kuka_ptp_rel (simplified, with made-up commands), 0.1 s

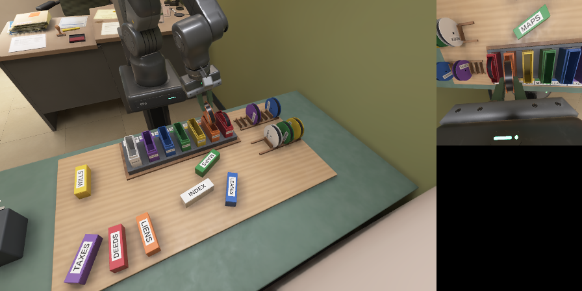R joints -20 27 102 14 49 10, 446 115 168, -1 19 -98, 2 -98 -19, 17. Torso joints 459. Base. Camera 942 -89 575, -59 31 -75, 42 91 4

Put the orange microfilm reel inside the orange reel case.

PTP_REL {A1 -0.51, A2 0.34, A3 0.16, A4 -1.03, A5 -0.33, A6 1.21}
GRIP(14.5)
